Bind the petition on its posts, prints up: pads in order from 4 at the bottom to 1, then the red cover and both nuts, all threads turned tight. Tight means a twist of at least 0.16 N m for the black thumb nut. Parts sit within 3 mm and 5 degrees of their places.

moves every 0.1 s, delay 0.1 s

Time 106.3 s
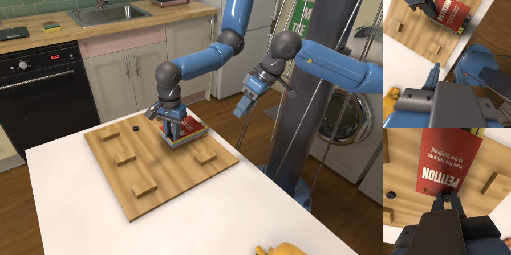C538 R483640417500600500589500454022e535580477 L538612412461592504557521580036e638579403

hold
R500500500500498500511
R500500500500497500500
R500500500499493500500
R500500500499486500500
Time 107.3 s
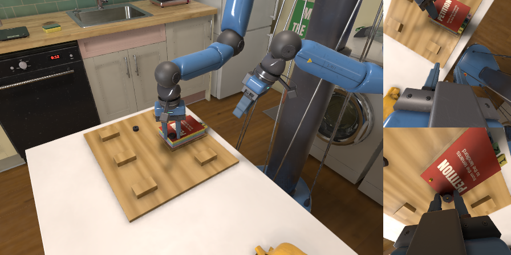C538 R483640417500600500598500521033e535580477 L538612412461592504557521580036e638579403

R500500500500443500500
R500500500500443500500
R501500500500442500500
R501499500500443500500
R500499500500443500500
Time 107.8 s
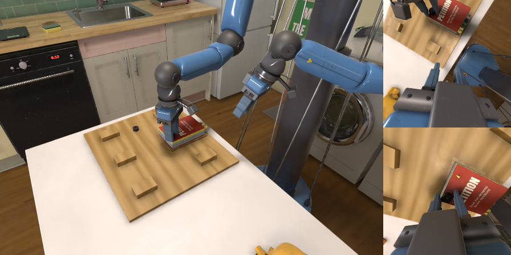C538 R483640417500600500515500599033e535580477 L538612412461592504557521580036e638579403

R500500500500443500500
R500500500500443500500
R500500500500442500500
R500500500500443500500
R500500500500443500500
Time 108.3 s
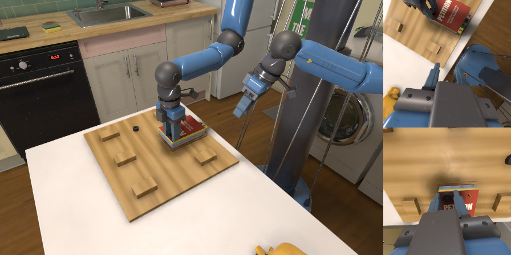C538 R483640417500600500425500566033e535580477 L538612412461592504557521580036e638579403

R500500500500443500500
R500499500500443500500
R500499500500443500500
R500500500500443500500
R500500500500443500500
